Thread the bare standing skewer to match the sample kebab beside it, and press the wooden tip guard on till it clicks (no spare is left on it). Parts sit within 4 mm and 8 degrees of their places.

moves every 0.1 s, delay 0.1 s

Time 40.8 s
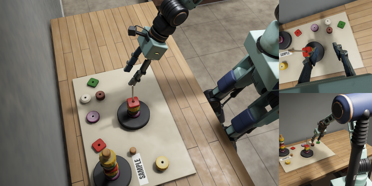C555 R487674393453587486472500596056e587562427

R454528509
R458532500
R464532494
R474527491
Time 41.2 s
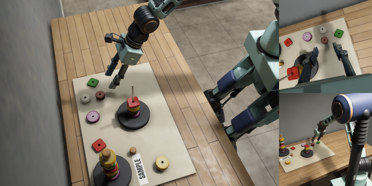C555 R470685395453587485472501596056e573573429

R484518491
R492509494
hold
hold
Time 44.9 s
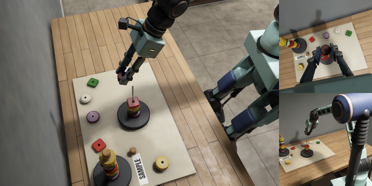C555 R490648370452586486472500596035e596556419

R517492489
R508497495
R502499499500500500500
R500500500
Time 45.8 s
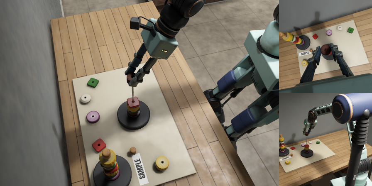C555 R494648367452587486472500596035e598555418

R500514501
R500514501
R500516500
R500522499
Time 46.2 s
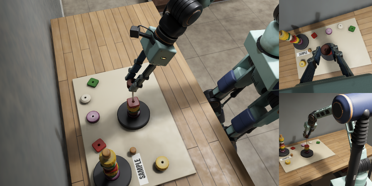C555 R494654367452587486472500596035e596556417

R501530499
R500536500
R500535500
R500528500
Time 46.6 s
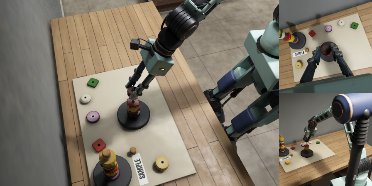C555 R494669367452587486472500596035e590560413

R501520499
R501513499
R500507499500500500518
hold
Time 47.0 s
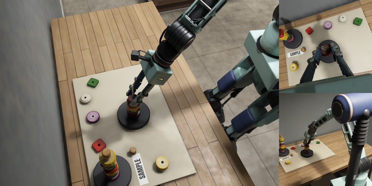C555 R494676367452587486472500596035e588562411

hold
hold
hold
R500500501
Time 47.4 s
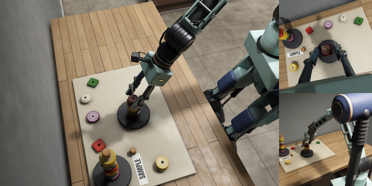C555 R494677367452586486472500596053e588562410

hold
hold
R499489500500500500509
R496478499
R480474498
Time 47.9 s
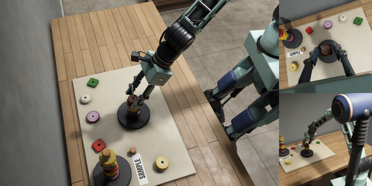C555 R494675367452587486472500596054e589562411

R463478499
R451490503
R448502508e464528508
R451514515e464532509
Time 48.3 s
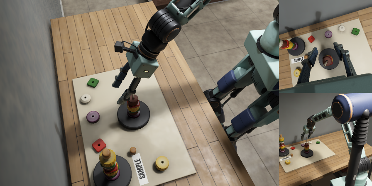C555 R480666367452587486472500596062e582566414

R455523521e467533509
R461530524500500501500e470533510
R466534526
R472536527
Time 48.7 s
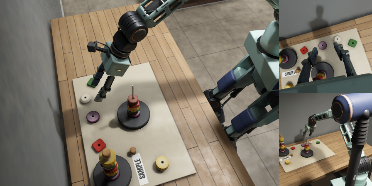C555 R460675376453587486472500596062e567581419

R477535527
R484528521
R491519514
R496509507
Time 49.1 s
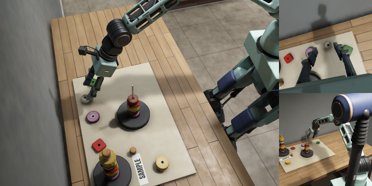C555 R449691387452587486472500596062e558594424

hold
hold
hold
R497506498
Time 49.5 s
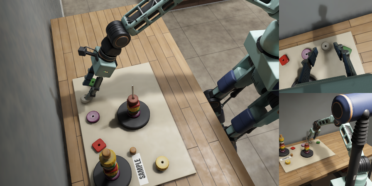C555 R449692388452587486472500596062e558595425

R493513497
R491520496
R490522496
R492517497
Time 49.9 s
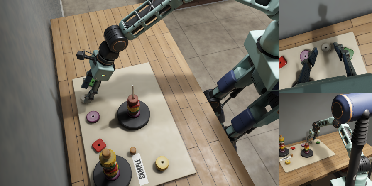C555 R446698387452587486472500596062e554603422

R495511499
R498505500
hold
hold
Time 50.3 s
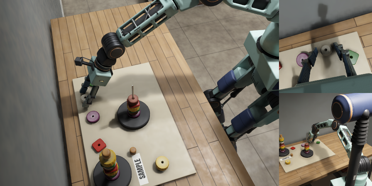C555 R444703387452587486472500596062e553606422

R500500500500500500477
hold
hold
hold
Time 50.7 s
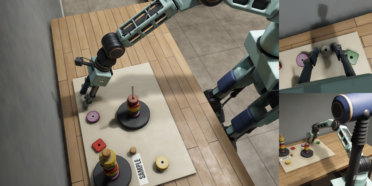C555 R444703387452587486472500596049e553606422

hold
hold
hold
hold
R502489499
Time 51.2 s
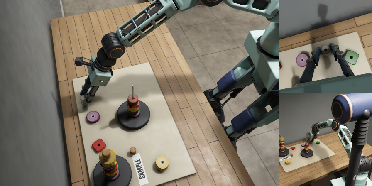C555 R444703387452587486472500596040e553606422

R506477497
R514464495
R521459492
R526455490
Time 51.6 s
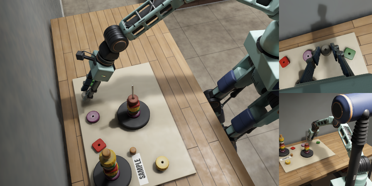C555 R448691385452586486472500596040e556598422

R530457489
R532457487
R533459487
R535461487
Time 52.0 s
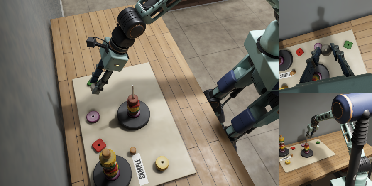C555 R463670379451586486472500596040e571575421

R536462486
R538463485
R539465485
R539468485e533477501
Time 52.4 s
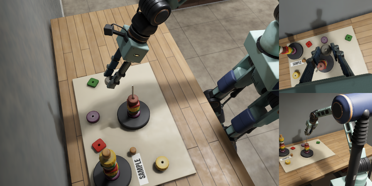C555 R478656374451586486472500596040e583565420

R538473485
R530483488
R522491491
R511497495
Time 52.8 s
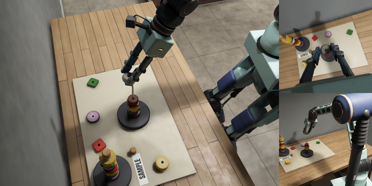C555 R492646368451586486472500596040e597556419

hold
hold
hold
R500509500
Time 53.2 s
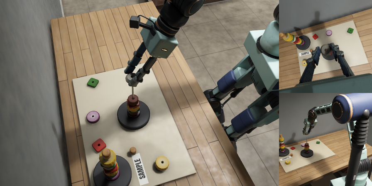C555 R494645367452587486472500596040e599555419

R500517501
R500519501
R500516500
R500516499
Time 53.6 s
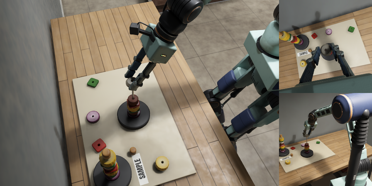C555 R494652368452587486472500596040e597556418

R500518500
R500526500
R501534500
R500531500
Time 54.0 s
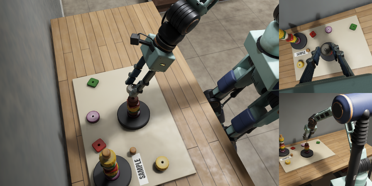C555 R494662368452587486472500596041e594558417

R500523500
R500514500
R501507500500500500518
hold
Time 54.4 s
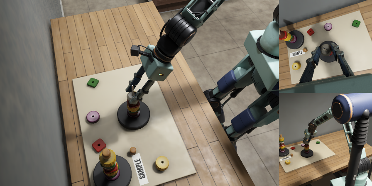C555 R494671367452587486472500596040e590560414

hold
R500500500
hold
hold
R508495503
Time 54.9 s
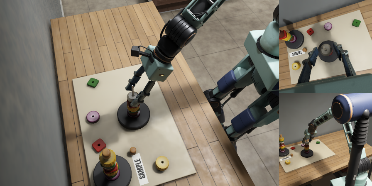C555 R494671368452587486472500596059e590561414

R516490508
R523484517
R522483526
R506490535500504500500
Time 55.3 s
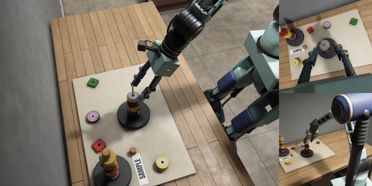C555 R502666373452586486472500596059e600554419

R486500540500508499500
R471510537500512499500
R463514532501514500500
R461517525501515500500
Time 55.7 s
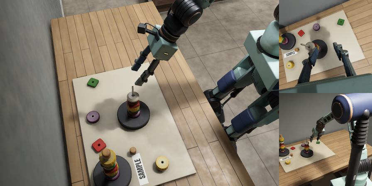C555 R497666388451587491483501599059e597555421

R459519524500517500500
R459521521500517501500
R459522519501517501500
R459523516501516501500e466532487
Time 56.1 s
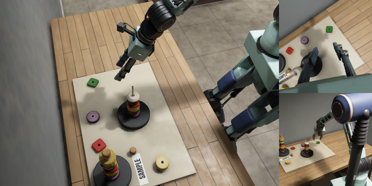C555 R477676399451587505510500599059e580568414

R459525515500516501500e466537488
R461526512500514501500e469539487
R466525508501512501500e472539488
R475520504500508501500e480531491
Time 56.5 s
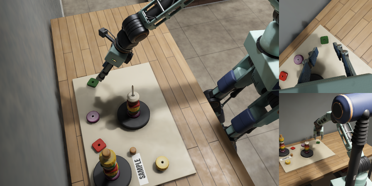C555 R461685405453587515530500595059e568581411

R483515501500505501500e487522494
R492507500
hold
R500500500500500501500
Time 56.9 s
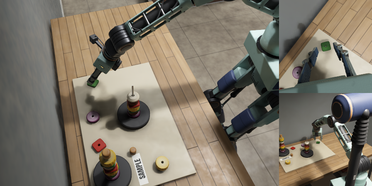C555 R453692406455587519539500592059e562591409

hold
hold
R497507500
R494514501
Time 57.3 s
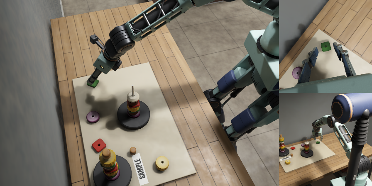C555 R453692406454587519539500592059e562591408

R491520502
R491521503
R492518503
R495512502
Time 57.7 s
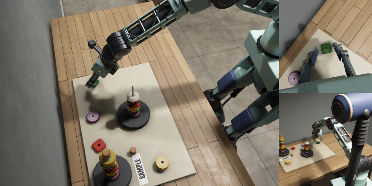C555 R450700407454587519539500592059e558598408

R498505501
hold
hold
R500500500500500500480
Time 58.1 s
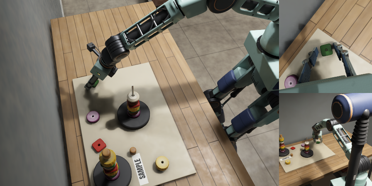C555 R449703408454587519539500592059e557601408

hold
hold
hold
hold
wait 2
